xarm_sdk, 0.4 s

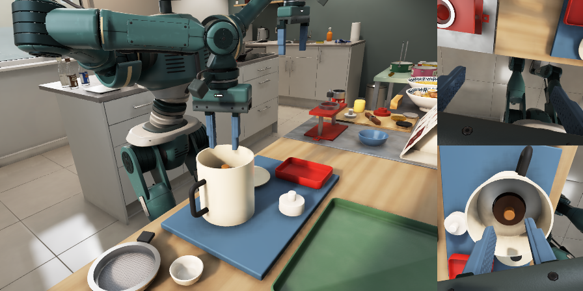R 454 -204 185, -1 -1 -100, -88 -47 1, 38. L 341 240 327, 0 0 -100, 0 -100 0, 110. Base. Camera 857 -612 424, -66 64 -39, 71 70 -6
right.set_servo_cartesian([453.9, -203.5, 185.1, 179.2, -0.1, -61.7])
right.set_gripper_position(293)
left.set_servo_cartesian([341.4, 239.6, 326.7, -180.0, 0.0, 0.1])
left.set_gripper_position(850)
base.move(0.0, 0.0, 0.0)

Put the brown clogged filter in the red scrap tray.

right.set_servo_cartesian([454.4, -203.3, 181.5, 179.5, -0.1, -61.7])
left.set_servo_cartesian([341.2, 239.2, 326.8, -180.0, 0.0, 0.1])
base.move(-0.1, -0.1, 0.0)
